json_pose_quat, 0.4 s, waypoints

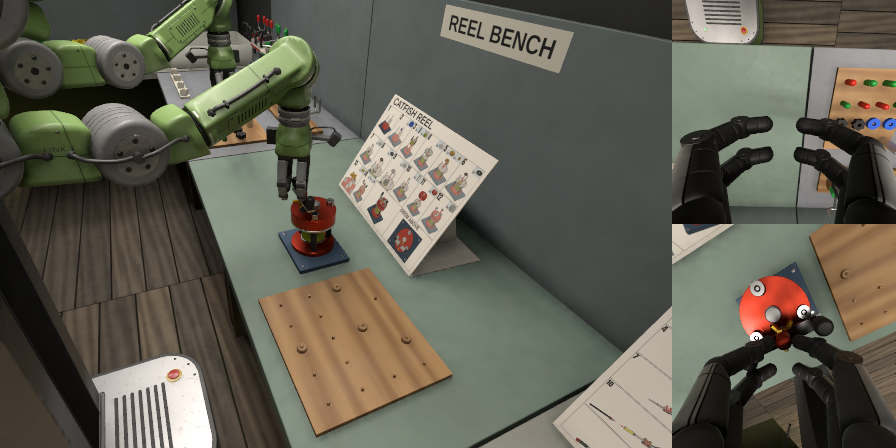R 480 -77 162, 0 0 -100, -47 -88 0, 18, tips 18 -17 146, 18 17 146, -18 17 146, -18 -17 147. L 448 399 204, 0 0 -100, 0 100 0, 22, tips 18 19 130, 18 -19 131, -18 -19 131, -18 19 131. Base. Camera 229 -758 588, 38 73 -57, 90 -43 6
{"right": {"position": [0.480, -0.077, 0.162], "rotation": [0.001, 0.970, -0.241, -0.002], "gripper": 0.018, "thumb": [0.018, -0.017, 0.146], "index": [0.018, 0.017, 0.146], "middle": [-0.018, 0.017, 0.146], "ring": [-0.018, -0.017, 0.147]}, "left": {"position": [0.448, 0.399, 0.204], "rotation": [0.002, 0.000, 1.000, 0.000], "gripper": 0.022, "thumb": [0.018, 0.019, 0.130], "index": [0.018, -0.019, 0.131], "middle": [-0.018, -0.019, 0.131], "ring": [-0.018, 0.019, 0.131]}, "base": [0.000, 0.000, 0.000]}

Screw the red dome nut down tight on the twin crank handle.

{"right": {"position": [0.481, -0.077, 0.162], "rotation": [-0.002, 0.968, -0.251, -0.002], "gripper": 0.008, "thumb": [0.018, -0.010, 0.144], "index": [0.018, 0.007, 0.143], "middle": [-0.018, 0.007, 0.143], "ring": [-0.018, -0.007, 0.143]}, "left": {"thumb": [0.018, 0.020, 0.130]}}
